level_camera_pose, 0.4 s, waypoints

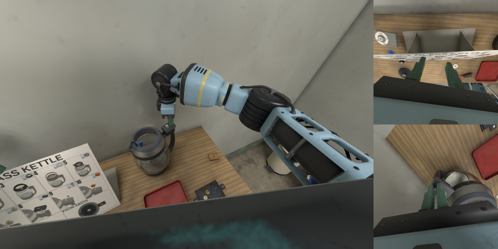R -70 408 411, 1 100 1, 2 1 -100, 8. L -547 340 152, 0 100 -1, 98 0 21, 48. Base. Camera 641, 0 72 70, 100 0 0
R482602353501600501502501400008 L363585288500600499598500521048 B500500500

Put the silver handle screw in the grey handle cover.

R482602353501600501422501438000
